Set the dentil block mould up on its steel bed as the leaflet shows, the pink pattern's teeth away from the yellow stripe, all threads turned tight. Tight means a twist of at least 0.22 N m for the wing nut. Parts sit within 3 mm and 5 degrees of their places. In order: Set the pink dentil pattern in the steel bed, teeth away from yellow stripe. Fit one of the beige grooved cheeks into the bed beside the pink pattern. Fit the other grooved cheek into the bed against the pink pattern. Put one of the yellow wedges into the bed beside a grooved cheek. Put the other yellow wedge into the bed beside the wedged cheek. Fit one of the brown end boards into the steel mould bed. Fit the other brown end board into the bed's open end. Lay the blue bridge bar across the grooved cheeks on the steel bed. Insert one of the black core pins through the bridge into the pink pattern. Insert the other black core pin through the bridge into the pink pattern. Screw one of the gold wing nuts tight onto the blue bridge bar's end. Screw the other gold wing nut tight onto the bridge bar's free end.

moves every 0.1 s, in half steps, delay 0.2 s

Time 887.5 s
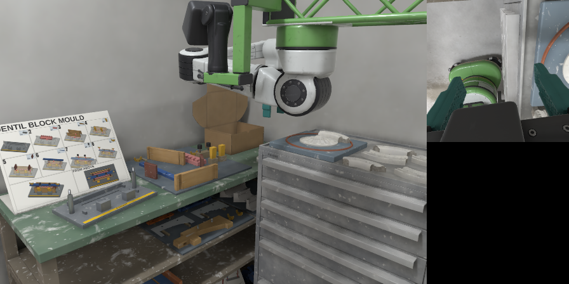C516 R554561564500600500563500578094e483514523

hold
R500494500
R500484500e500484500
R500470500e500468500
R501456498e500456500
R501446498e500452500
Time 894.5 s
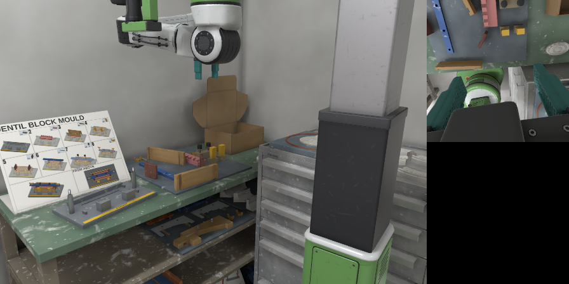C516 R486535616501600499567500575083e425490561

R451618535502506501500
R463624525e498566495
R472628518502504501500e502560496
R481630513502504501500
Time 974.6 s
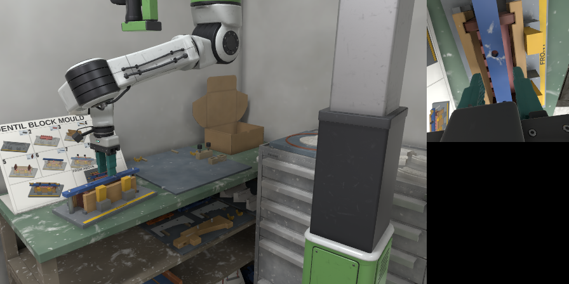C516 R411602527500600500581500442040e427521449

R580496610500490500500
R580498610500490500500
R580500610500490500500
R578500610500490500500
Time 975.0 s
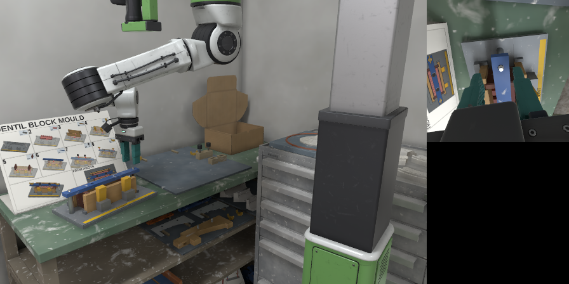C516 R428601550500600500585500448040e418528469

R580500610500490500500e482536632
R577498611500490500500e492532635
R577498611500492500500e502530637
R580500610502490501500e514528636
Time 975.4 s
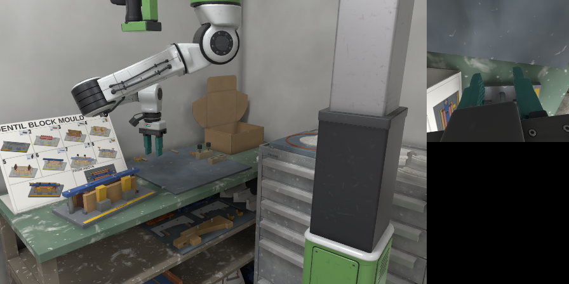C516 R444601573500600499589500454040e414536497

R580500610502490501500e523522633
R580500610501490498500e533516631
R578500610501490498500
R578500610502490501500
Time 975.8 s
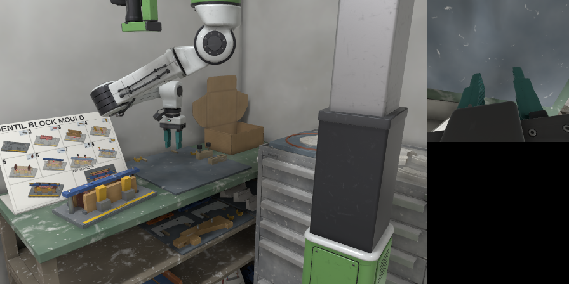C516 R461601596500600499592500461040e419541525

R578498610502490501500
R579498612502490501500e566492617
R576500609502492501500e569486610
R572504603502492501500e574486599
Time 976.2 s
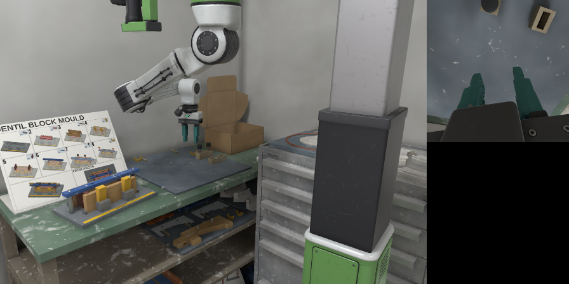C516 R477601619500600499595500468040e431541551

R560508586503492499500e568492577
R543514565503494499500e555494553
R524514539
R509508519
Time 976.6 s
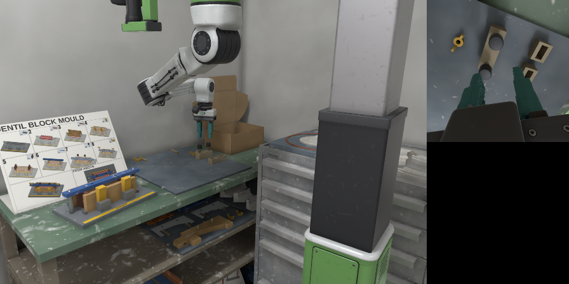C516 R491603637500600499596500473040e446539568

hold
hold
hold
R501512512
R504524521
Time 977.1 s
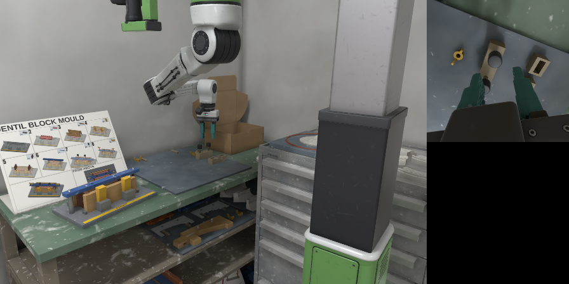C516 R492604640500600500596500473040e447539570

R503536519
R500540509
R500534504
R502522501
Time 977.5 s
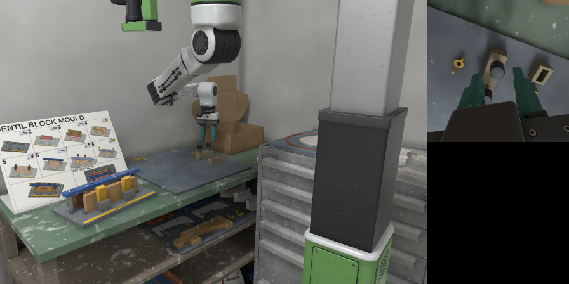C516 R492610643500600500596500473040e452541572

R500510500
hold
R500500500
hold
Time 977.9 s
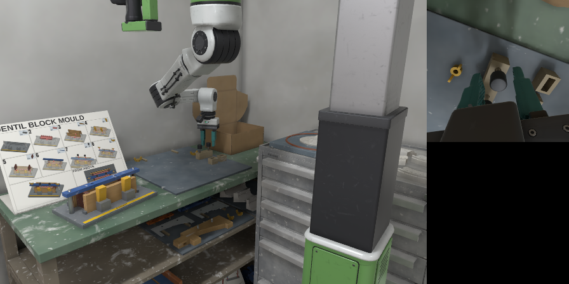C516 R492614643500600500596500473040e453543572

hold
R500498500500500500460
hold
hold
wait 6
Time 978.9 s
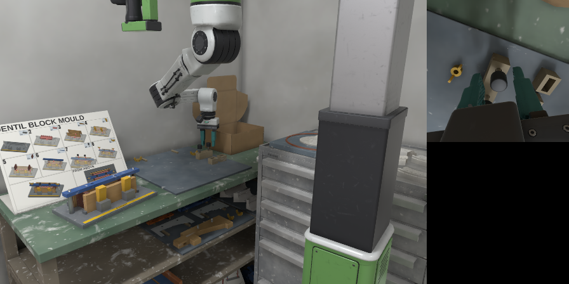C516 R492614643500600500596500473033e453543572

hold
hold
hold
R501490498
R501472498
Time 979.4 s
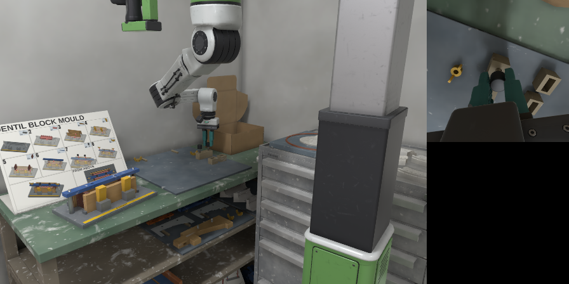C516 R492614643500600500596500473020e453543572

R498452499500498500500
R497440497e480472504
R487432481500492500500
R468424455500484500500
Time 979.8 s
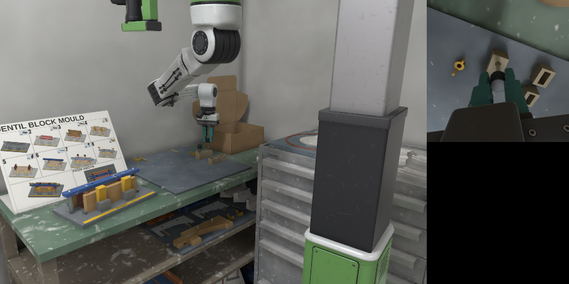C516 R492605643500600500597500474020e450539572

R451430428498478499500
R437446410498474499500e424500424
R432464399498470499500e427508410
R429476395497470501500e433514400
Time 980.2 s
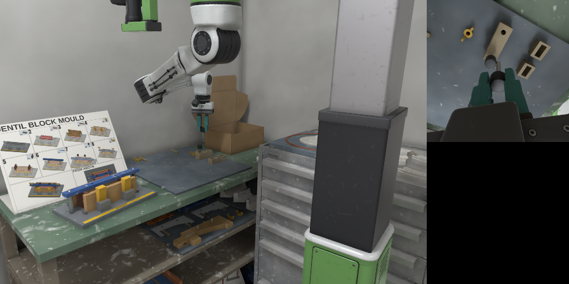C516 R483592630500600501599500488020e436537561

R429484394497470501500e440516394
R428488393498468499500e437494391
R426494392498468499500e441486383
R426496392498468499500e455494377
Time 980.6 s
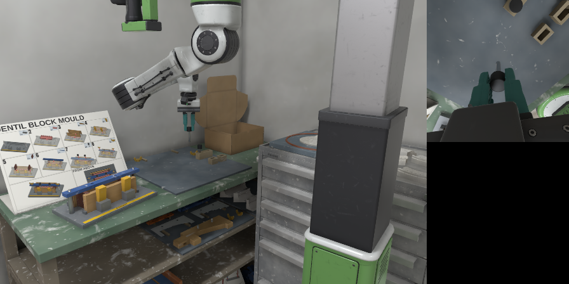C516 R468587608500600501599500510020e423539539

R428498393498470499500e470506372
R428500393498470499500e471482370
R428500393498468499500e476470368
R428500393498468499500e491480364
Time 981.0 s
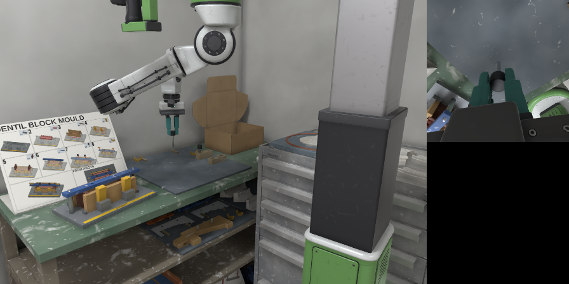C516 R453587586500600501595500532020e415537512

R428500393498468499500e509494364
R427500395499468502500e520492364
R427500395499470502500e529488368
R427500395500470500500e539486375
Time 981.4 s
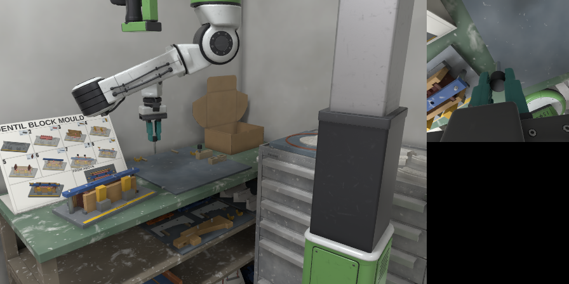C516 R437587563500600500585500553020e415534484

R429500394498470499500e545488384
R429500395498470499500e550486393
R432504402500470500500e550484408
R442510415500474500500e546490427
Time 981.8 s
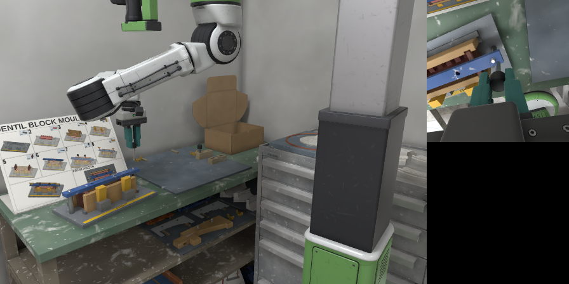C516 R422587541500600500571500570020e425531459

R459520440500482500500
R478526470
R493524490499498502500
hold
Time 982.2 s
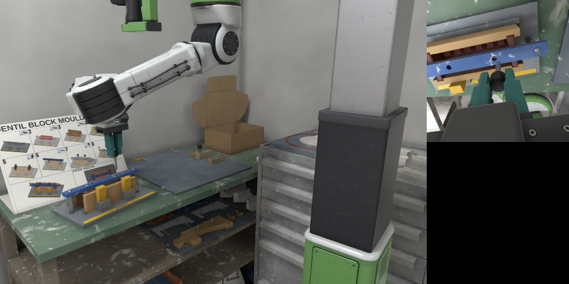C516 R413591528501600501561499579020e432531448

hold
hold
R500504500
R500508500
R500510500
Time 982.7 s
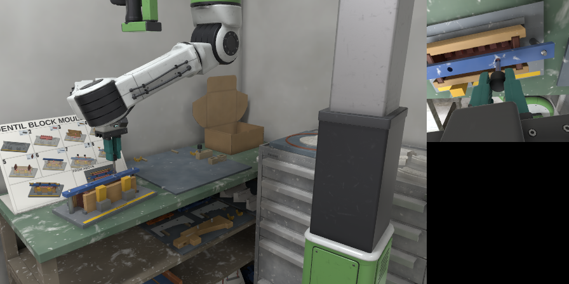C516 R413593528500600500561500579020e433532448

R500512500
R500520500
R500528500
R500534500
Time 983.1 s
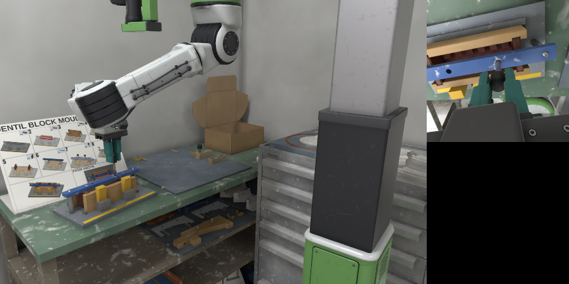C516 R413595528500600500561500579020e433534448

R503536499
R501534498
R500530500
R500522500
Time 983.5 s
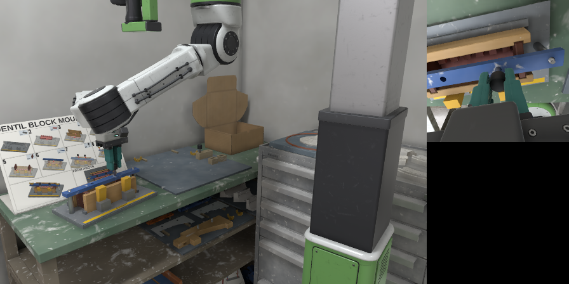C516 R413602528500600500561500579020e435537448

R500512500
R500504500
hold
hold
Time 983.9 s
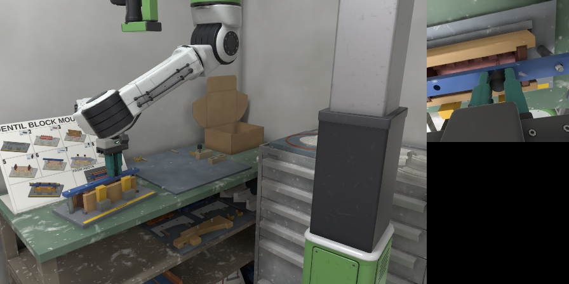C516 R413606528500600500561500579020e436539449

R500502500500500500520
hold
hold
R502500501
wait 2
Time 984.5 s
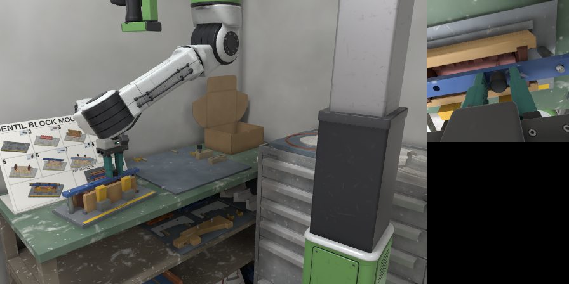C516 R413607528500600500561500579040e436539449

R500484500
R501458503500498500500
R518448528500492500500e478482514
R545460566500484500500e464504550
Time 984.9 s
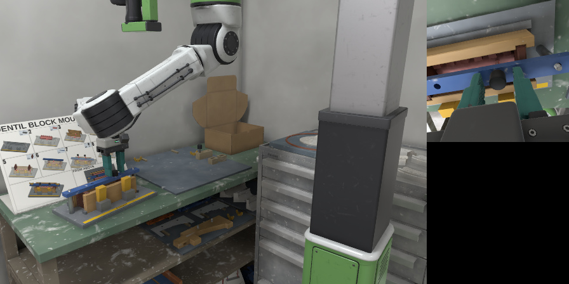C516 R413603528500600500561500580040e435537448

R568478598500478500500e459530582
R576492609500474500500e461544601
R575498611500472500500e468546611
R575500611501472498500e473542619
